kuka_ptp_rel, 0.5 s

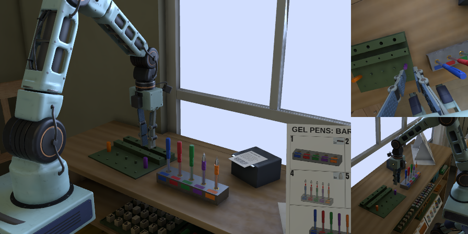R joints -6 20 -6 114 3 47 7, 462 7 112, 0 0 -100, -14 -99 0, 24. Torso joints 284. Camera -509 -759 644, 78 52 -34, 56 -83 -1

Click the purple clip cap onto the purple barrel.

PTP_REL {A1 -1.20, A2 3.59, A3 0.53, A4 0.52, A5 0.11, A6 -3.85, A7 1.67}
